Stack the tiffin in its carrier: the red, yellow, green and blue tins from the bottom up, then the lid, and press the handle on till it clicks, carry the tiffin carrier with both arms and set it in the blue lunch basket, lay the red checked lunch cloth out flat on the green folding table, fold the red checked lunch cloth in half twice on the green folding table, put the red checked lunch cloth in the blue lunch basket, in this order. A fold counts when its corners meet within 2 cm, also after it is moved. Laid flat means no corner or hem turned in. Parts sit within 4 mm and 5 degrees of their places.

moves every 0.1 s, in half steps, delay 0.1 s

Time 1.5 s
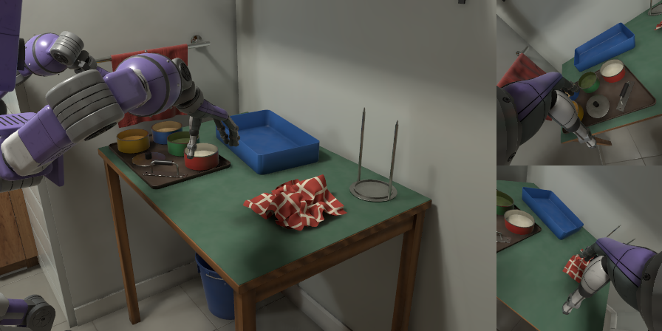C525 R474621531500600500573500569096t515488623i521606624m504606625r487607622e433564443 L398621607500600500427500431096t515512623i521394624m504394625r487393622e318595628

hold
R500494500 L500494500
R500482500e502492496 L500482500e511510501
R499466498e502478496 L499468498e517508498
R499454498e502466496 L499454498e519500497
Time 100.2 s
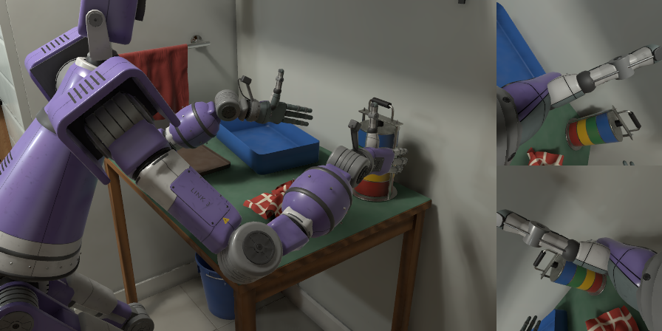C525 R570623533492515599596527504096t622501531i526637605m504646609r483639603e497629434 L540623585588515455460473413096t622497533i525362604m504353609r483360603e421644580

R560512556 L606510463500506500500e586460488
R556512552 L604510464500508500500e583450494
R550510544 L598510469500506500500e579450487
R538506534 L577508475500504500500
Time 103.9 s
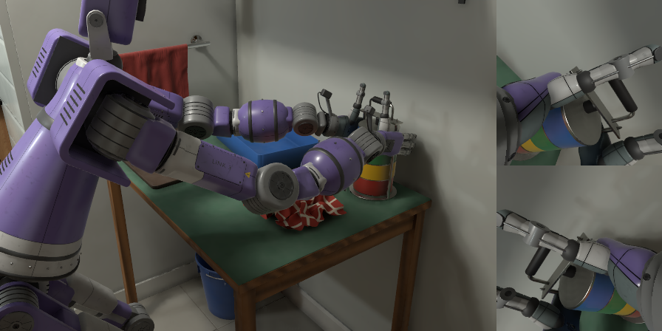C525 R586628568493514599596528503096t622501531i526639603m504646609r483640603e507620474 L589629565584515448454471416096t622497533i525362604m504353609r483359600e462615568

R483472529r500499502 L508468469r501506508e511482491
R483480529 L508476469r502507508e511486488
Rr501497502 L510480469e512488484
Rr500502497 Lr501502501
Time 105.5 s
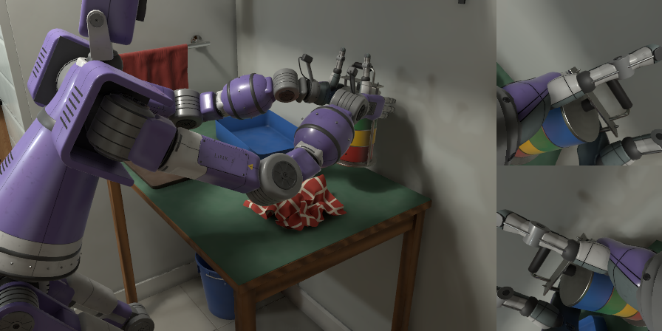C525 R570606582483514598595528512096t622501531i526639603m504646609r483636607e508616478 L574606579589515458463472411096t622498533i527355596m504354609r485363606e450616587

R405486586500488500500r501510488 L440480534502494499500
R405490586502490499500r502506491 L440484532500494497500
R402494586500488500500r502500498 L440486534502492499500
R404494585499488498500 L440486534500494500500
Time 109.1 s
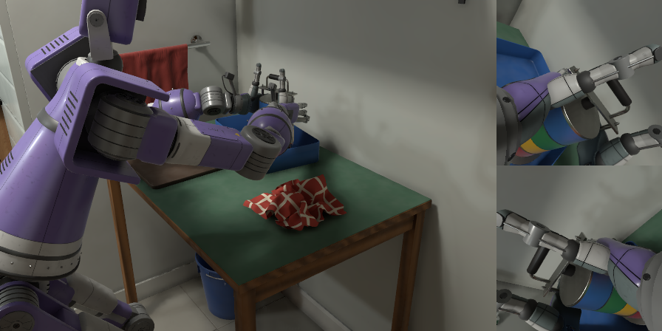C525 R519626625463508593590526534096t622501531i526639603m504646609r492641585e499613499 L523626622597516479483479404096t622498533i527352590m504353609r483352595e400629604

R470500521r501497501 L514506480503502500500m500498497
R469500519r501497501 L514504480m501494492
R471502518r501497501 L516506478m501493491
R472504519m500501499r501496501 L516508478m501495492
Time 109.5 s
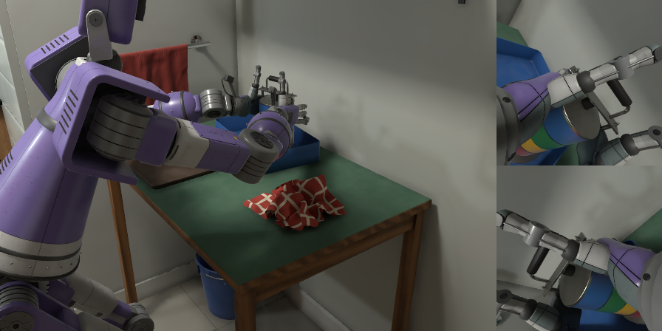C525 R519627625463508593591525534096t622501531i526639603m504646609r492639586e498613500 L523628622597515479482480404096t622498533i527352590m505350605r484352595e400629603

Ri500501499m500502498 Lm500501500
Ri500505494 Lm499508508
Ri500507491m499501499
Ri500507491m499500500
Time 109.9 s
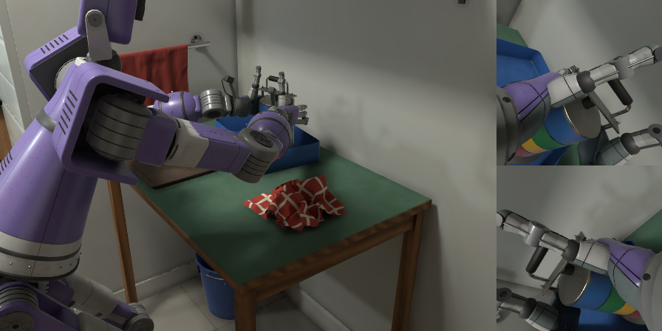C525 R519628625463509592591524534096t622501531i526640601m505647608r492635587e498613500 L523628622596516479482481404096t622498533i527352590m504352606r484353595e400629603

Ri500507491 L514506480
R479500513i501506491 L507504486
R487500506 L499504493
R497500500i501498503 L493504501
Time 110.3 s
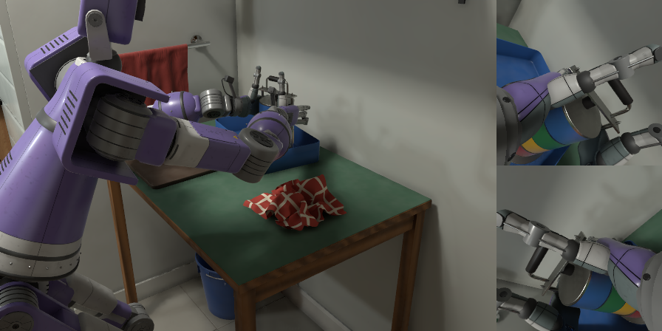C525 R519628624462509592591524535096t622501531i526647593m505647608r492635587e499613499 L523628622596516478482480404096t622498533i527352590m504355609r484353595e399629603

R508500493i500494507 L484502509m500498500r500501501
R520500483498500501500i499493508 L473498521494498500500i500499499r501502502e472482514
R527498471493500501500i499494506 L460494524490500501500r501501501
R527490449490500501500 L442490501490500501500
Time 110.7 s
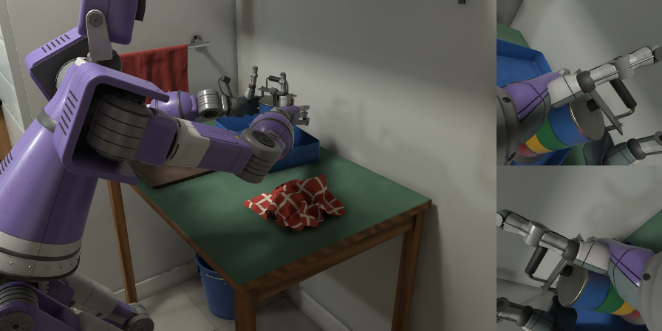C525 R521628622461509592590525535096t622501531i526640600m505647608r492635587e502611496 L519628624596516478482478404096t622498533i528352590m504353609r484355597e393626606

R516486430490500501500e550478427 L427490468492500499500
R496484410493500501500e544498405 L420490440
R478484399496500498500e534510393 L418490423e422512472
R479490404492496494500e529496400 L418490415e425526454
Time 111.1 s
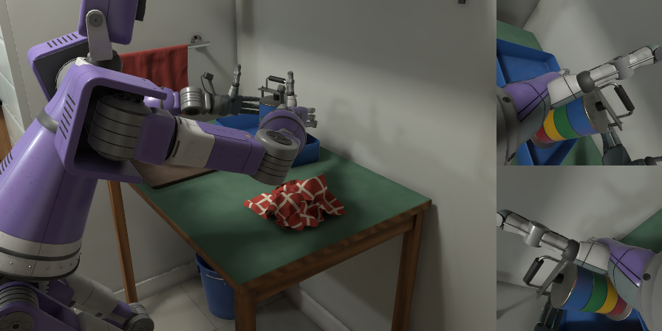C525 R523625607462515591590528533096t622501531i526638602m505647608r492635587e511610478 L504626617596514477482473405096t622498532i528351589m504353609r485355597e378625603

R490496416485492486500e531464420 L418492415e428530446
R500500428478488482500e534436436 L423496413e431524443
R506506431473486478500e532418445 L432500413501502502500
R511506431472484477500e526414451 L457504434508508506500
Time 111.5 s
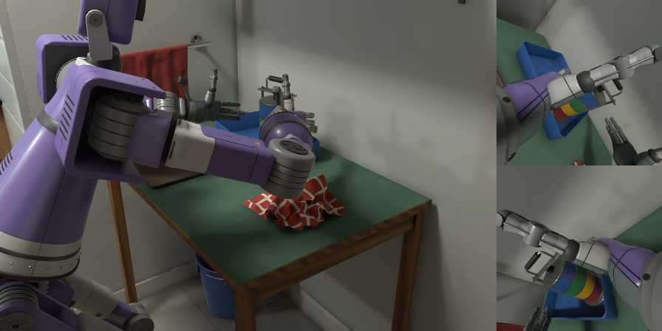C525 R521625590460529587591522535096t622501531i526638602m505647608r492635587e517600464 L488625599596515477482473405096t622498532i528351590m504353609r485355597e364630593

R514510429470484475500e519418452 L484508461516516512500
R516510430472486477500e513418457 L501506480523522517500
R514512431472486477500 L506504489524524519500
R514510429470486475500 L508502491526526520500
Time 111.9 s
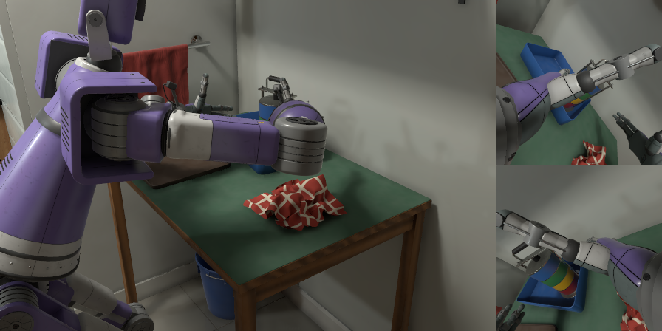C525 R524628575459552575590514540096t622501531i526638602m505647608r492635587e520584455 L485626591591527469473483405096t622498532i528351590m504353609r485355597e363621599

R514510429470486475500 L508504493527526519500
R514510429470486475500 L509504492527524519500
R511512431470486478500e493434477 L510506494526524520500
R511512431470486478500e489436478 L513506494526524520500e518464527
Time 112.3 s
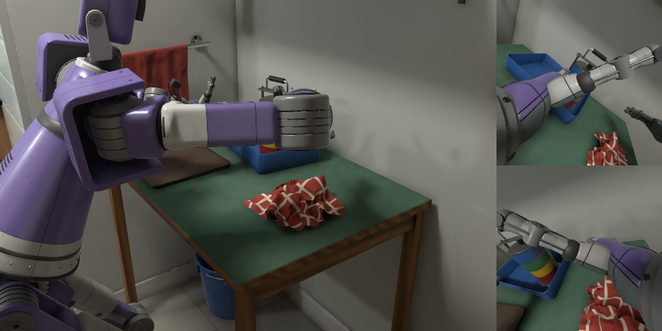C525 R527631560463572559588507547096t622501531i526638602m505647608r492635587e519571448 L486628589580545461459495409096t622498532i528351590m504353609r485355597e366609608

R511512431472486477500e489446478 L513506494526524520500e528464526
R511512431470486475500e487460474 L516506491527524519500e532472525
R512516428470488475500e489480467 L516508494527524519500e534484521
R511510431472486477500e490490464 L517506493526524520500
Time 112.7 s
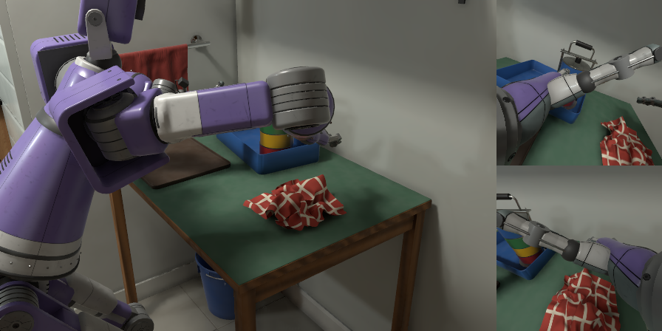C525 R530634545472588539584503554096t622501531i526638602m505647608r492635587e517563442 L488630588566563459444505418096t622498532i528351590m504353609r485355597e373604613

R513514430472486477500e491500465 L519508491526524520500
R511514431472486477500e491506465 L519508491526524520500
R510514433472488477500e491510465 L520510493526524520500
R510514433472488477500e490506464 L520510493527524519500
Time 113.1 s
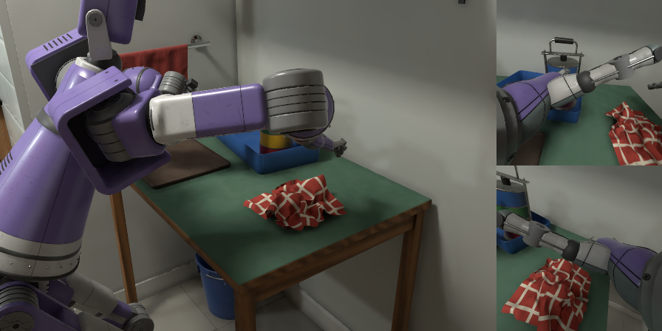C525 R533637529485597519579500561096t622501531i526638602m505647608r492635587e515564434 L491633586549579462429509430096t622498532i528351590m504353609r485355597e382606615

R510512438473488478500e491508468 L519510491526524517500
R509510452480490483500e493512477 L519510491527524519500
R506508468485494489500e495510483 L520510493526524520500
R504506483492496494500 L520512490526524520500
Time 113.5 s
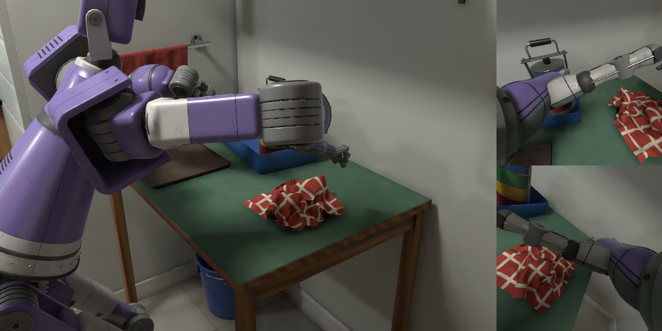C525 R536640517498600502574500567096t622501531i526638602m505647608r492635587e513566428 L495635585531590471417511445096t622498532i528351590m504353609r485355597e392609615

L520510490526524520500
L519510491527524519500
R498500501 L519510491527524519500
L518512490526524517500
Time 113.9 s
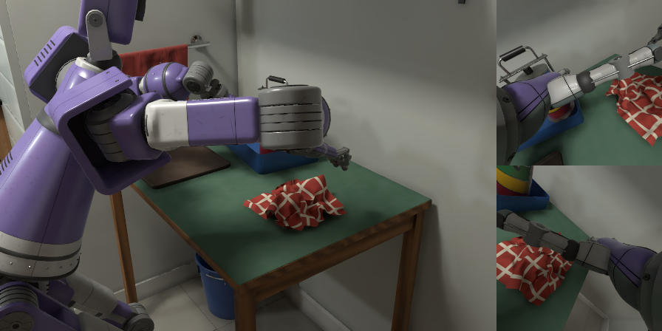C525 R536640516500600500573500568096t622501531i526638602m505647608r492635587e513566428 L498638583514598485408507462096t622498532i528351590m504353609r485355597e404610614

L518510490523522517500
L515508492518516514500
L512504495514510509500
L506504498507506505500
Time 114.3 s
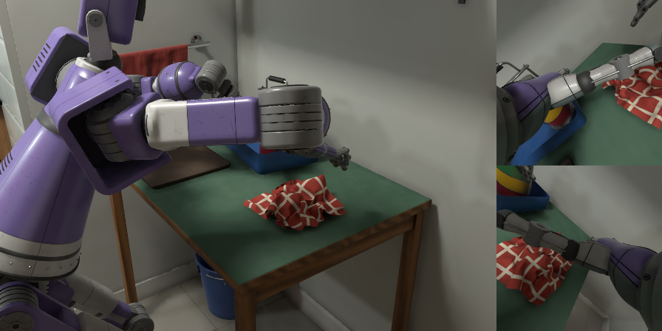C525 R536640516500600500573500568096t622501531i526638602m505647608r492635587e513566428 L501640582501600498403501476096t622498532i528351590m504353609r485355597e413610613

hold
hold
hold
Lt500498501
Lt500477512i500502502m500499499
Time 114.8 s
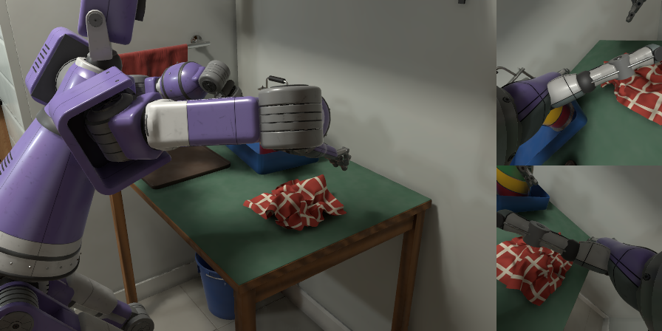C525 R536640516500600500573500568096t622501531i526638602m505647608r492635587e513566428 L502640582500600500402500478096t622498532i528351590m504353609r485355597e414610613

Lt488442528i500504505m500497496r499500500
Lt461418536i499505506m500495494r498500500
Lt436422530i499503505m500495494
Lt444450517
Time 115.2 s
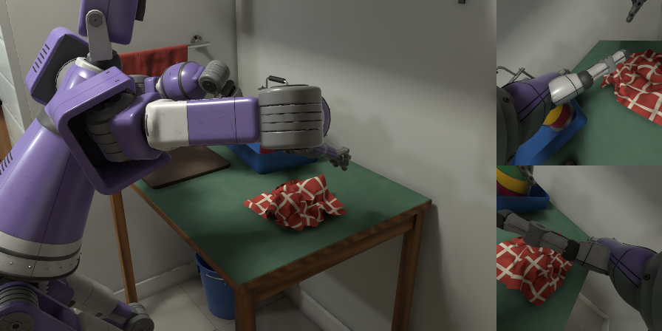C525 R536640516500600500573500568096t622501531i526638602m505647608r492635587e513566428 L502640582500600500402500478065t604432564i527355595m504349604r484355597e414610613

hold
Lt487494501i499505505m500500501
Lt497507507i493524521m500517514r500508507
Lt495521513i490555530m500571522r501547523
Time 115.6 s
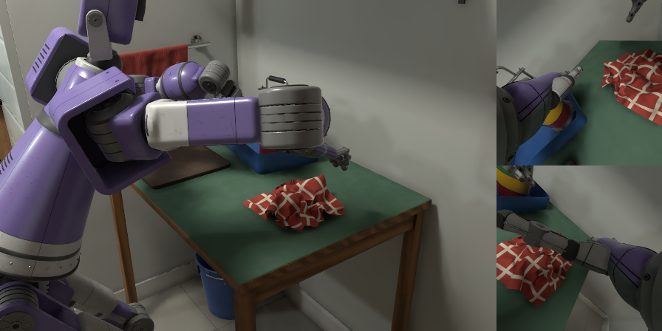C525 R536640516500600500573500568096t622501531i526638602m505647608r492635587e513566428 L502640582500600500402500478029t558397575i526359600m504347603r483355597e414610613

Lt486535513i492581523m501602490r505591506
Lt473543503i498572508m502585460r507591466
Lt471538494i501540497m502540455r506557450
Lt479524494
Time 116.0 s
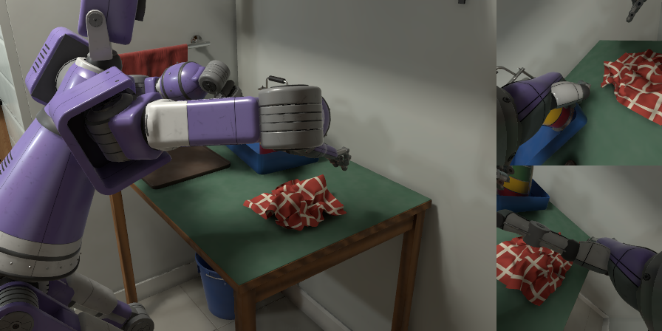C525 R536640516500600500573500568096t622501531i526638602m505647608r492635587e513566428 L502640582500600500402500478000t538436587i517445627m505453591r489454592e414610613

Lt489512497i500501500m500502493
Lt492505496i499497501m500500495r500500494
Rt501505500 Lt492507496m500500496
Rt501524511i500502499m499501499r501500501 Lt494504495i499495501
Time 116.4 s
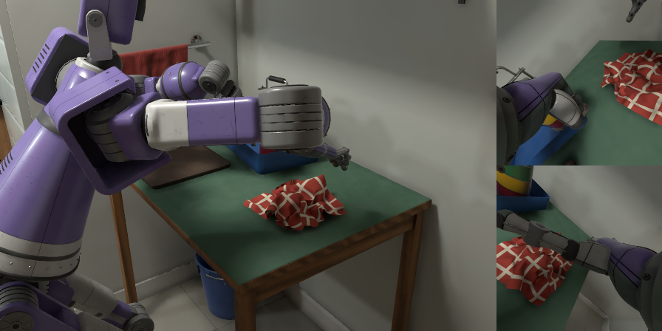C525 R536640516500600500573500568096t622501531i526638602m505647608r492635587e513566428 L502640582500600500402500478000t528453585i518454624m506456576r490460568e414610613

Rt489558527i501503497m499503497r498505505 Lt497503498i499499500
Rt462581536i501504495m499505495r495508508 Lt499501498
Rt436579531i501504495m499505495r496509508 Lt499501499i500501500
Rt443550519i501503496m500504496r492504507 Lt499500499
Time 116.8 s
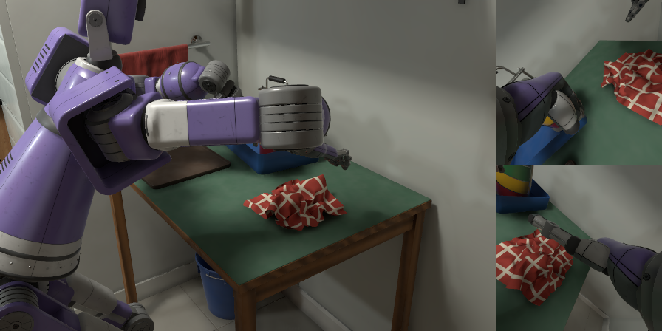C525 R536640516500600500573500568062t605568562i526640601m504651605r489643592e513566428 L502640582500600500402500478000t522457581i517452624m506456574r490460566e414610613

Ri501503496 Lt499499499
Rt488505503i499498502m500500501 Li500499500
Rt497493507i493479517m499482514r499494507
Rt495480512i490447527m499428522r502452523 Li500499500
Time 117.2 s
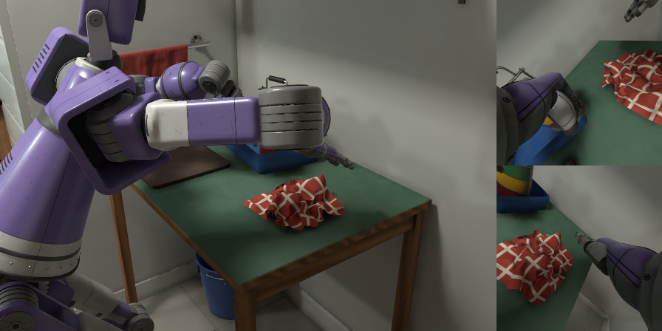C525 R536640516500600500573500568029t559602575i526639603m504653603r482645598e513566428 L502640582500600500402500478000t521456580i517453624m506456574r490460566e414610613

Rt484466512i493422521m501398489r506408505 Li500499501
Rt469459503i497433506m503415459r507407466
Rt465459496i501462497m503460455r505445446
Rt468458496i500485497
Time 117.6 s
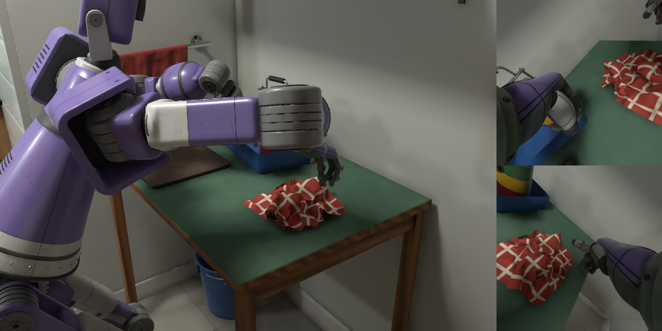C525 R536640516500600500573500568000t555588588i516560627m505547590r489545591e513566428 L502640582500600500402500478000t521456580i517451625m506456574r490460566e414610613

Rt471460493i500493498m500498493
Rt473460491i499493498m500500495
Rt473458490 B499498501
Rt475459490i498492498 B500500500
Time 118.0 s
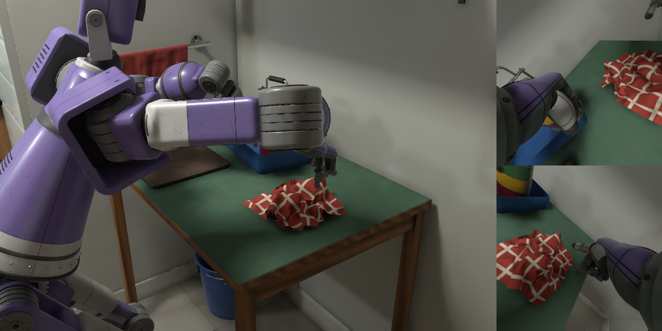C525 R536640516500600500573500568000t552587590i516556627m506543576r490540567e513566428 L502640582500600500402500478000t521456580i517452625m506456574r490460566e414610613

Rt474458490i498492498
Rt476460491i497492498
hold
Rt491465493i497498499
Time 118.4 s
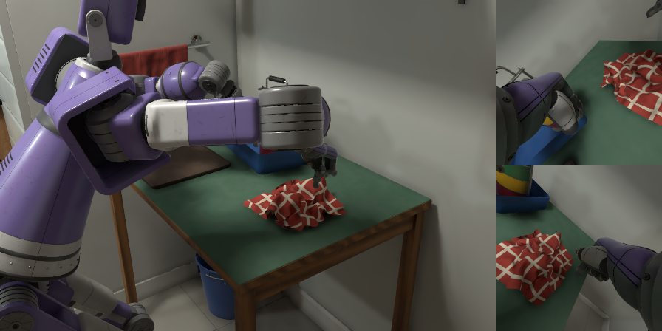C525 R536640516500600500573500568000t534565584i517550625m506543574r490540567e513566428 L502640582500600500402500478000t521456580i517452625m506456574r490460566e414610613

Rt496489498i496501500
hold
Rt499498499
Rt499497499i497499499
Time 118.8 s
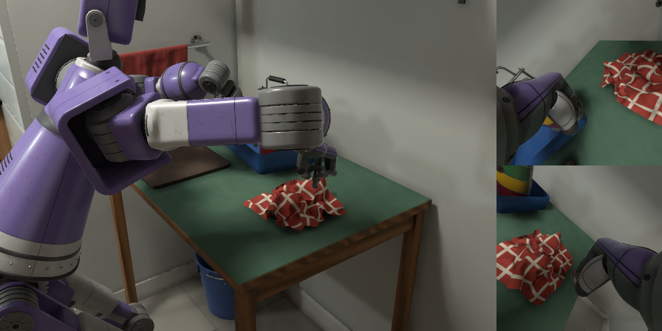C525 R536640516500600500573500568000t528546580i517550625m506543574r490540567e513566428 L502640582500600500402500478000t521456580i517452625m506456574r490460566e414610613

Rt498498500i498499499
Rt498499500
Rt498500500i499499500
Rt498500500
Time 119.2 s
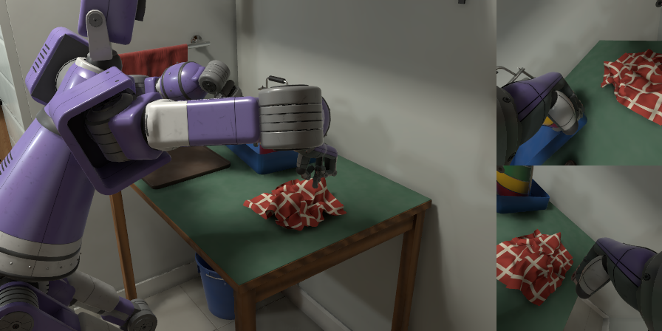C525 R536640516500600500573500568000t526544580i517549625m506543574r490540567e513566428 L502640582500600500402500478000t521456580i517452625m506456574r490460566e414610613

Rt497500500
hold
Rt498500500
Rt498500500 B499497502
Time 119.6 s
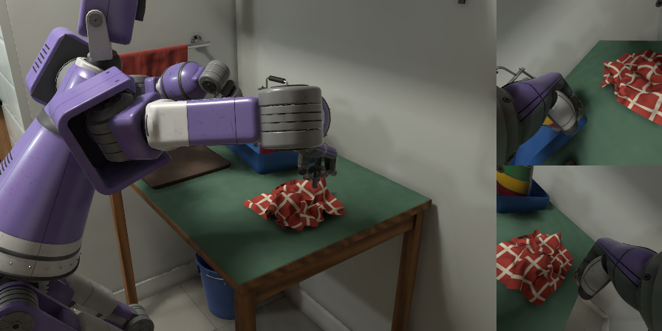C525 R536640516500600500573500568000t523544580i517548625m506543574r490540567e513566428 L502640582500600500402500478000t521456580i517452625m506456574r490460566e414610613

Ri500499500 B496491505
B492483510
B489475514
B487470517
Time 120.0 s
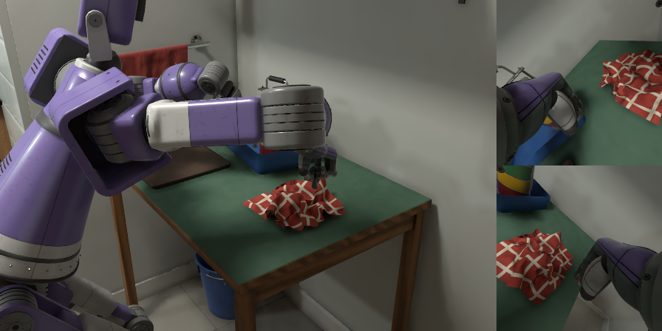C525 R536640514500600500572500569000t521544580i517547624m506543574r490540567e515566424 L500640579500600500403500476000t521456580i517452625m506456574r490460566e411610606

B486467518
B485467518
B486469518
B489475515
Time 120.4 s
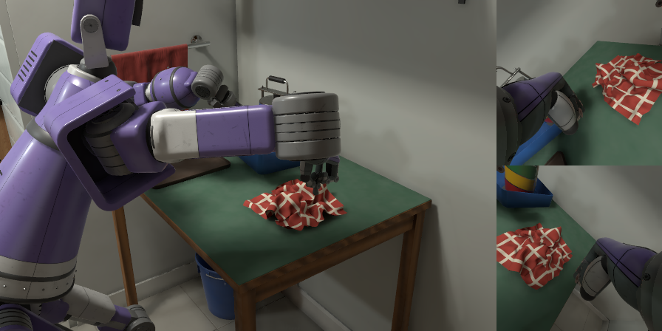C525 R536640506500600500568500573000t521544580i517546624m506543574r490540567e520566416 L497640569500600500404500471000t521456580i517452625m506456574r490460566e406610592

B492481511
B495489507
hold
hold
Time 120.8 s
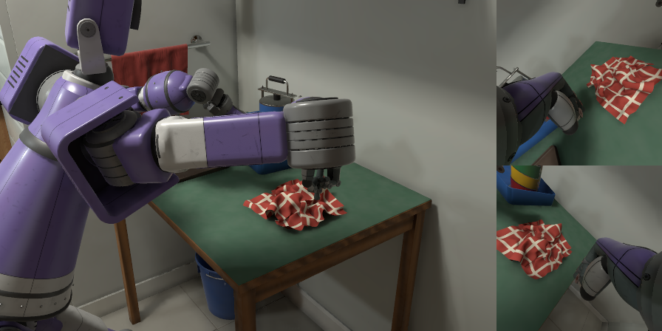C525 R536640502500600500566500575000t521544580i517546624m506543574r490540567e522566412 L495640564500600500405500468000t521456580i517452625m506456574r490460566e404610586

hold
hold
hold
hold
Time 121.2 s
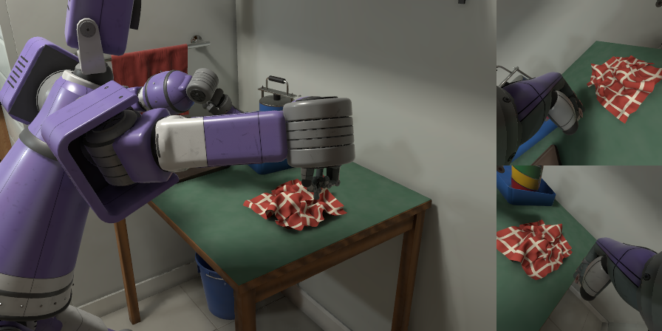C525 R536640502500600500566500575000t521544580i517546624m506543574r490540567e522566413 L495640565500600500405500468000t521456580i517452625m506456574r490460566e404610586

hold
R494506505500494500500 L517506504500502500500
R486514512502488499500 L538514507500506497500
R477526520503480497500 L566526511502508496500
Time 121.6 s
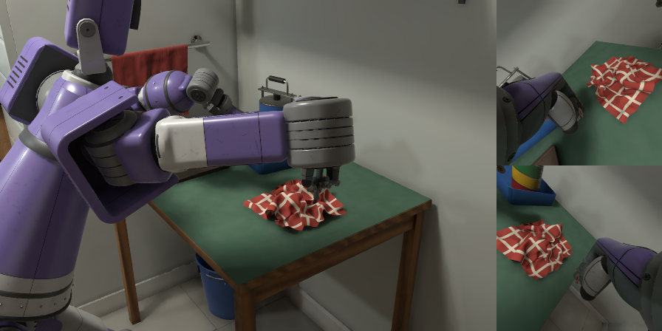C525 R535641503500600500564500577000t521544580i517546624m506543574r490540567e522566413 L497641565500600500405500469000t521456580i517452625m506456574r490460566e407611586

R473532527506474498500 L587532514502512493500
R468538531506470498500 L600536516502512493500
R464540532506466498500 L604538518502514493500
R465542530506466498500 L604540518502514493500
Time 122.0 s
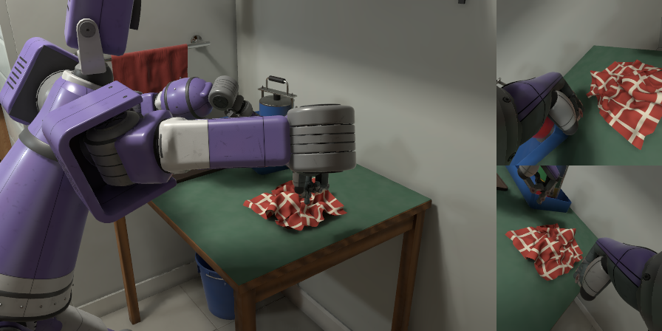C525 R529648508502600504549496587000t521544580i517546624m506543574r490540567e524571417 L515647568504600500403504477000t521456580i517452625m506456574r490460566e420614581

R470542526507468496500e507520526 L597540516503514492500
R476544521506476498500e506524522 L576550513502510493500e553506469
R482546516503486500500 L549556507500506494500e531508475
R491548511 L521552503
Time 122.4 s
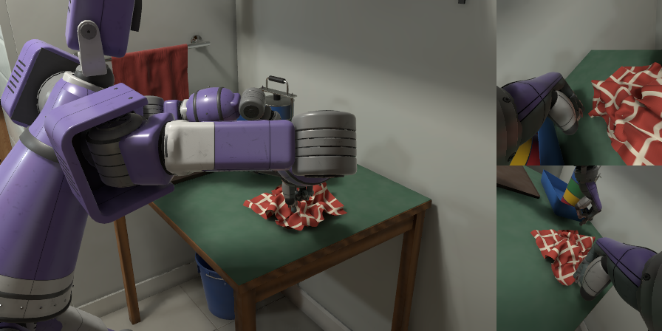C525 R523656514503600508530492595000t521544580i517546624m506543574r490540567e525576422 L532657571507600501401507485000t521456580i517452625m506456574r490460566e431615574

R496552501 L503552497
R500540500502500499500 L497538497502500499500
R500530500 L495530494
R500524500 L495522494
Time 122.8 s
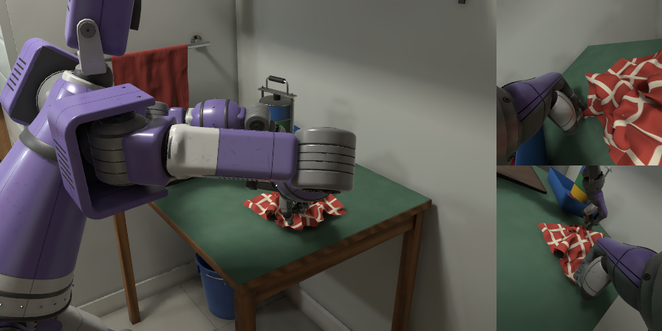C525 R522666515503600508529491595000t521544580i517546624m506543574r490540567e525583423 L534666571508600501401508486000t521456580i517452625m506456574r490460566e431619572

R500520500 L493516495
R500512500 L495510497
R502504499
R499504493
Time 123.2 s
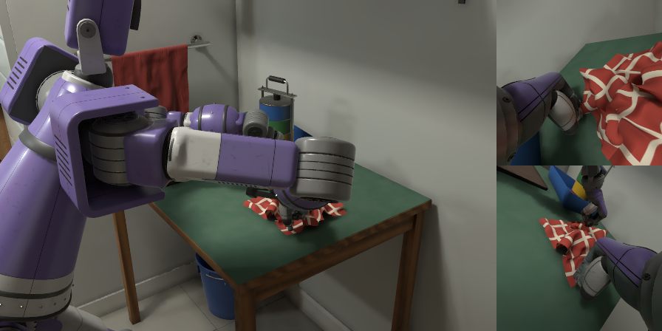C525 R522669515503600509529491595000t521544580i518546624m506543574r490540567e525585423 L533669570509600501401509486000t521456580i517451625m506456574r490460566e430620572

R498504486i500503501 Li500502499
R497504481
R497504479
R496504480
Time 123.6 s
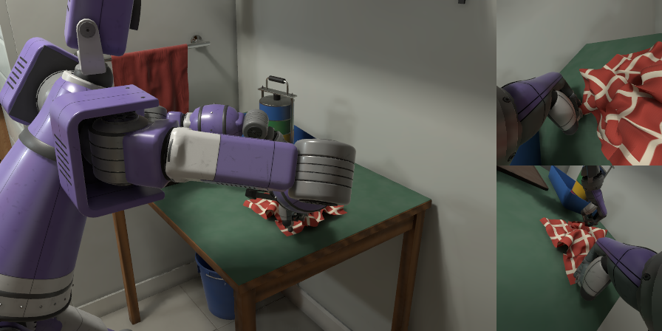C525 R522669512503600509529491595000t521544580i517549625m506543574r490540567e524586420 L533668570509600501401509486000t521456580i517451625m506456574r490460566e430620572

R496504480i499500500 Li501504499
Li501505499
Ri500499500 Li501506498
Ri500498499 Li500503499
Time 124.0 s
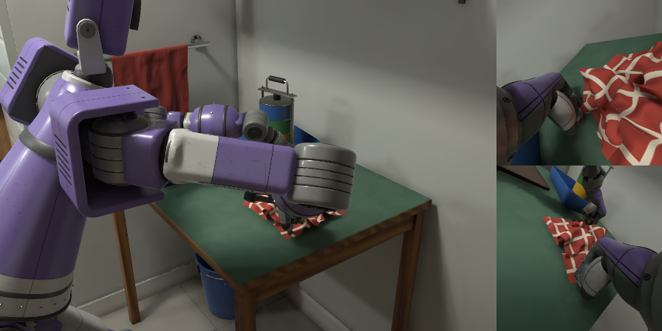C525 R521669510503600509529491595000t521544580i517550625m506543574r490540567e524586418 L533669570509600501401509486000t521456580i517451625m506456574r490460566e430620572

Ri500497499 Li500503499
R500502497i500498499
R502488496i500497499
R500468497i500497499e502466499
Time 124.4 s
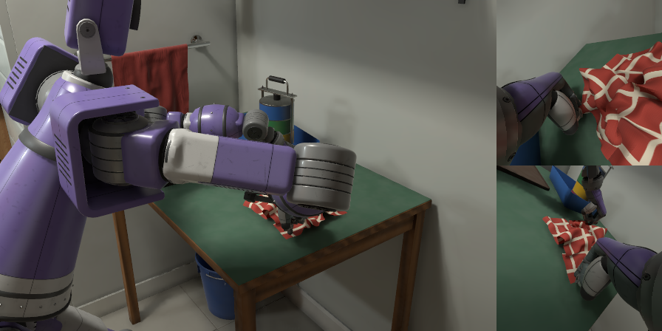C525 R521668510503600509529491595000t521544580i517550625m506543574r490540567e524585417 L533669570509600501401509486000t521456580i517452625m506456574r490460566e430620572

R498444501i500498499e500454497
R495438507500498500500i500499500
R481450530500492500500
R464472559498484501500
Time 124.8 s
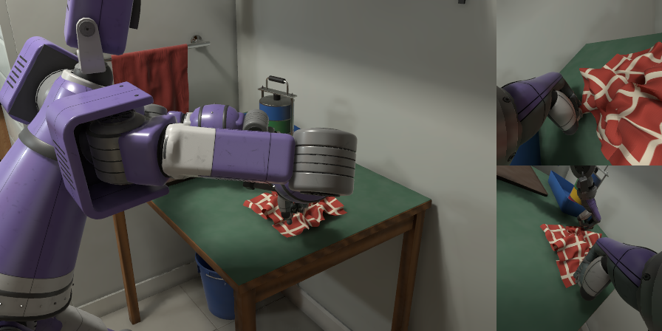C525 R521658510503600509528491596000t521544580i517548624m506543574r490540567e524577418 L533669570509600501401509486000t521456580i517452625m506456574r490460566e430620572

R451488580498478501500e513482587
R445494591500474500500e507484605
R442498594500474500500i500501500
R441498597500474500500
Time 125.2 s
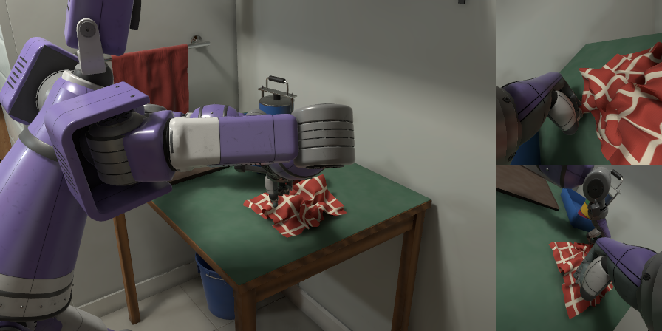C525 R510655527501600508512492599000t521544580i517547624m506543574r490540567e526573438 L533669570509600501401509486000t521456580i517453624m506456574r490460566e430620572

R445506589500474500500i500501500
R451514580502476499500i500502501
R468534552502486499500t500501500i500502501
R484550525
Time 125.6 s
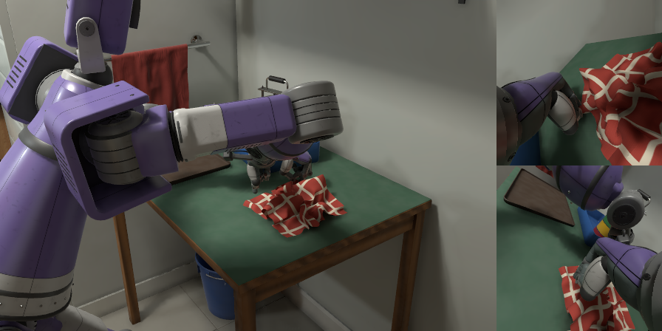C525 R499657544500600508495492600000t521543580i518546624m506543574r490540567e523575456 L533669570509600500401509486000t521456580i517453624m506456574r490460566e430620572

R497552505e498542513 Li500501500
R500540500
R502528499
R502524499
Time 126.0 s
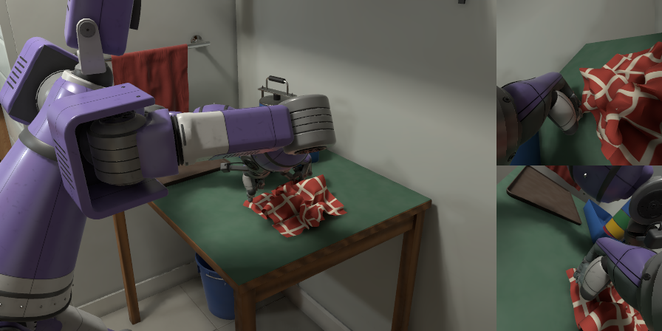C525 R498666546500600508495492599000t521544580i518548624m506543574r490540567e522582458 L533669570509600501401509486000t521456580i517453624m506456574r490460566e430620572

R502516499
R500506500
R492504497i499501500 Li500499500
R483504493i499502501
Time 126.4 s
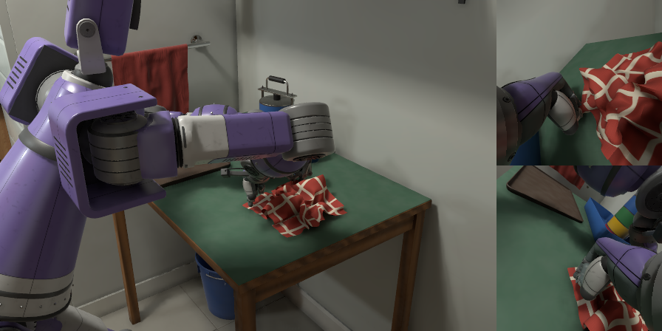C525 R498669546500600509495491599000t521544580i518547624m506543574r490540567e522584458 L533669570509600501401509486000t521456580i517453624m506456574r490460566e430620572

R479504492
R478504490
R476504491
R476504491i500499500 Li499498501
